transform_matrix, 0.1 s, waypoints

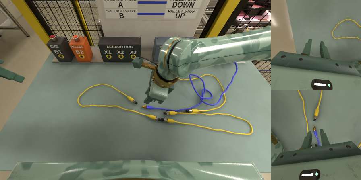R 368 -48 83, 5 25 -97, 98 -20 1, 28. L 386 385 178, 24 -7 -97, -27 -96 1, 28. Base. Head 0 57. Camera 159 0 454, 54 0 -84, 0 -100 0
right matrix: 0.190 0.980 0.055 0.368 0.949 -0.198 0.245 -0.048 0.251 0.005 -0.968 0.083; gripper: 0.028
left matrix: 0.932 -0.268 0.244 0.386 -0.258 -0.963 -0.073 0.385 0.255 0.005 -0.967 0.178; gripper: 0.028
base: 0.000 0.000 0.000
head: -0.001 0.996

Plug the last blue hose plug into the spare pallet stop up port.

right matrix: 0.143 0.989 0.033 0.358 0.956 -0.146 0.256 -0.065 0.258 -0.005 -0.966 0.083
left matrix: 0.937 -0.258 0.236 0.387 -0.249 -0.966 -0.068 0.385 0.246 0.005 -0.969 0.179
base: 0.000 0.000 0.001
head: -0.002 0.995
